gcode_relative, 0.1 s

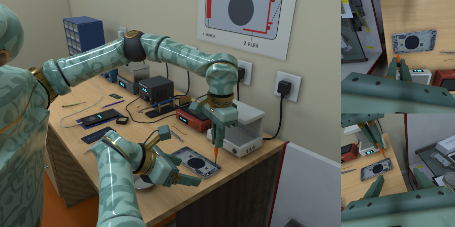R 555 43 83, 73 38 -56, 46 -89 1, 80. L 653 155 94, 0 0 -100, -35 94 0, 10. Base. Camera 520 -506 529, 0 89 -46, 100 -1 -2

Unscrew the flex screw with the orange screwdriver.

T2 G91 G1 X0.4 Y0.6 Z-0.5 A0.0 B0.1 C-1.6 S0.0
